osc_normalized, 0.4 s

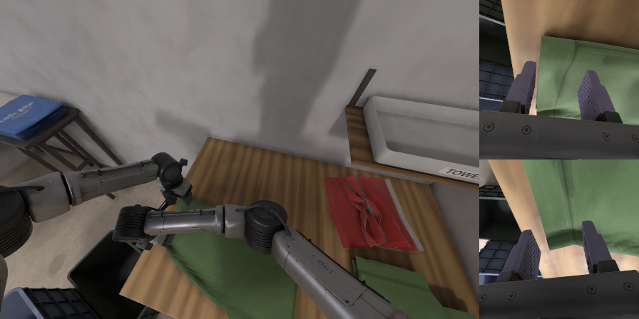R 424 210 59, 9 -5 -99, -47 -88 0, 52. L 545 150 59, -15 -1 -99, -46 -89 8, 52. Base. Camera 233 -14 665, 59 -11 -80, -19 -98 0

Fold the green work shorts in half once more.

[0.011, -0.017, -0.032, 0.000, 0.000, 0.000, -0.10, -0.003, -0.014, -0.031, 0.024, -0.019, 0.000, -0.11, 0.000, 0.000, 0.000]
